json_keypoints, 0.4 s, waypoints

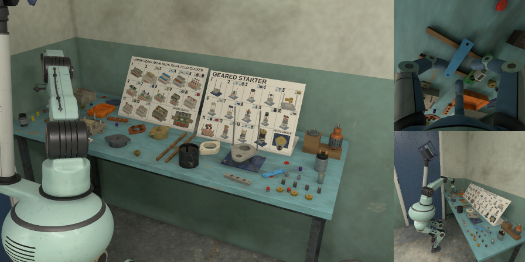R 455 512 41, 6 0 -100, 100 1 6, 47, tips 0 -31 133, 27 15 133, -27 16 133. Base. Camera -833 -809 783, 82 38 -44, 43 -91 1
{"arm": {"points": [447.2, 512.8, 160.4, 421.6, 512.2, 38.5, 488.2, 512.8, 42.7], "thumb": [0.0, -31.5, 132.9], "index": [26.9, 15.4, 132.5], "middle": [-27.3, 15.8, 132.6]}, "base": [0.0, 0.0, 0.000]}

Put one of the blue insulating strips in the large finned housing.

{"arm": {"points": [456.8, 511.6, 131.7, 422.9, 511.2, 11.8, 489.8, 511.5, 11.5], "thumb": [0.0, -31.9, 133.3], "index": [27.5, 15.6, 132.8], "middle": [-27.8, 15.7, 132.7]}}
